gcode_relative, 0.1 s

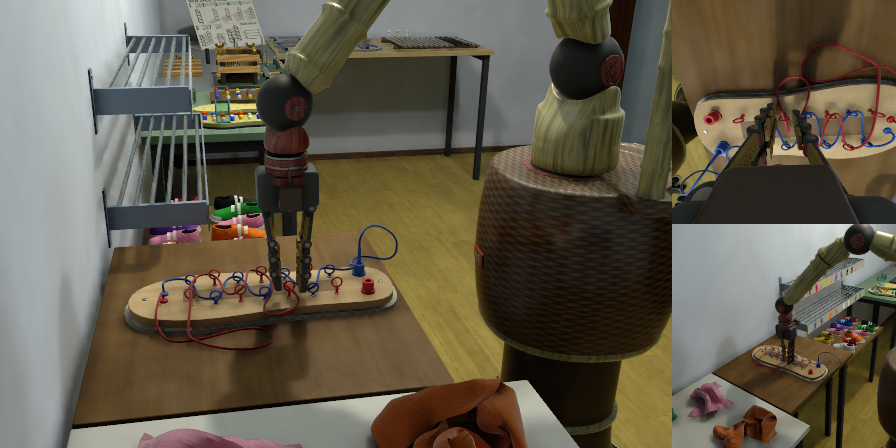R 579 258 63, -1 0 -100, 99 12 -1, 25. Camera 576 1277 556, -6 -93 -37, -100 7 1

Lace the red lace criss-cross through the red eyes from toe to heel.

G91 G1 X0.7 Y-8.6 Z0.1
